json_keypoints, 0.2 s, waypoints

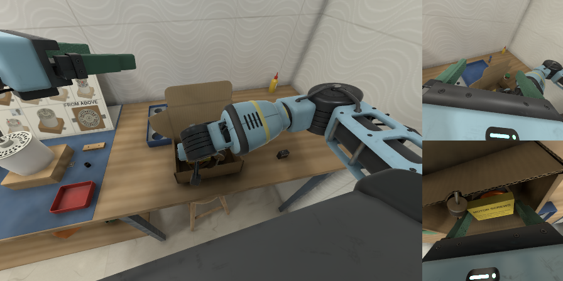R 496 -66 882, 49 -5 -87, 10 99 0, 96. L 486 74 1227, 65 -70 -29, -72 -69 4, 110. Base. Camera 180 -22 1326, 62 -18 -76, -28 -96 0
{"right": {"points": [437.2, -60.0, 986.1, 490.5, -124.0, 881.9, 502.1, -8.1, 881.7]}, "left": {"points": [407.8, 157.8, 1262.0, 439.5, 28.9, 1229.9, 533.2, 118.9, 1224.7]}, "base": [0.0, 0.0, 0.000]}

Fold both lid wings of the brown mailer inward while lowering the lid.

{"right": {"points": [437.2, -59.9, 1003.0, 490.5, -124.0, 898.9, 502.1, -8.1, 898.7]}, "left": {"points": [408.0, 157.7, 1262.2, 439.6, 28.9, 1230.0, 533.4, 118.8, 1224.8]}}
